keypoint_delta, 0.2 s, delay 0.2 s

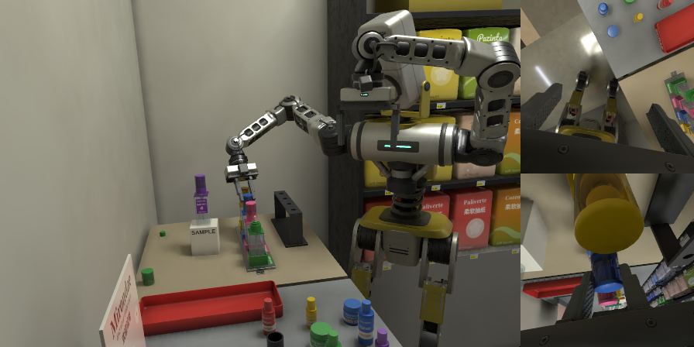R -65 411 1298, 20 79 -58, 94 0 33, 33. L 238 159 891, 0 100 0, -86 0 51, 110. Base. Camera 1395, -1 24 97, 100 5 0

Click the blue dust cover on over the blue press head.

R500500499487500497513500506 L499499500500501500500501500 B500500500
